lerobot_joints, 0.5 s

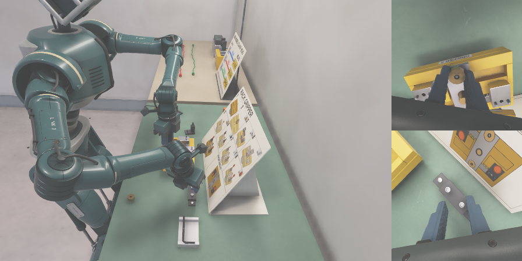R joints 58 66 -77 106 -96 55 -23, 454 -253 51, 21 37 -90, 86 -51 -1, 30. L joints 90 2 -106 96 -92 75 -113, 363 -68 84, 1 1 -100, 46 89 1, 24. Torso joints 423. Base. Camera 435 -957 705, 3 85 -53, 100 -1 5
{"right_j1.pos": 58.3, "right_j2.pos": 66.1, "right_j3.pos": -76.8, "right_j4.pos": 105.9, "right_j5.pos": -95.9, "right_j6.pos": 54.7, "right_j7.pos": -23.3, "right_grip.pos": 27, "left_j1.pos": 90.2, "left_j2.pos": 1.8, "left_j3.pos": -105.7, "left_j4.pos": 95.6, "left_j5.pos": -91.8, "left_j6.pos": 74.9, "left_j7.pos": -113.3, "left_grip.pos": 22, "t1.pos": 422.7, "forward.pos": 0.0, "left.pos": 0.0, "turn_left.pos": 0.0}

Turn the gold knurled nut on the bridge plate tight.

{"right_j1.pos": 58.3, "right_j2.pos": 66.2, "right_j3.pos": -76.8, "right_j4.pos": 105.9, "right_j5.pos": -95.9, "right_j6.pos": 54.7, "right_j7.pos": -23.3, "right_grip.pos": 27, "left_j1.pos": 90.3, "left_j2.pos": 1.9, "left_j3.pos": -105.7, "left_j4.pos": 95.7, "left_j5.pos": -91.8, "left_j6.pos": 75.0, "left_j7.pos": -114.8, "left_grip.pos": 35, "t1.pos": 422.7, "forward.pos": 0.0, "left.pos": 0.0, "turn_left.pos": 0.0}
